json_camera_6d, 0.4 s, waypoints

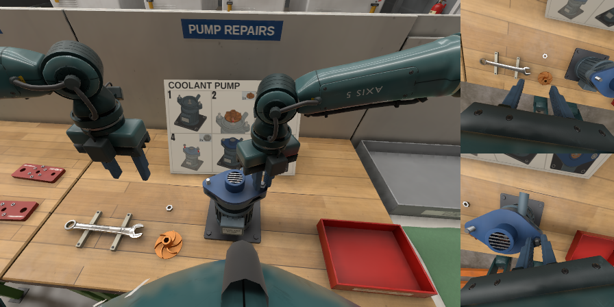R 72 66 451, 1 71 70, 94 -24 24, 16. L -205 39 411, 0 72 70, 100 6 -6, 51. Base. Head 3 45. Camera 530, 0 -71 -70
{"right": {"position": [0.072, 0.066, 0.451], "rotation": [-0.341, -0.657, 0.673, 0.940, -0.244, 0.239], "gripper": 0.016}, "left": {"position": [-0.205, 0.039, 0.411], "rotation": [0.085, -0.697, 0.712, 0.996, 0.058, -0.062], "gripper": 0.051}, "base": [0.000, 0.000, 0.000], "head": [0.050, 0.780]}

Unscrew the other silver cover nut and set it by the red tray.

{"right": {"position": [0.073, 0.068, 0.451], "rotation": [-0.954, -0.203, 0.221, 0.300, -0.669, 0.680], "gripper": 0.000}, "left": {"position": [-0.204, 0.039, 0.411], "rotation": [0.081, -0.695, 0.714, 0.997, 0.056, -0.059], "gripper": 0.051}, "base": [0.000, 0.000, 0.000], "head": [0.043, 0.765]}
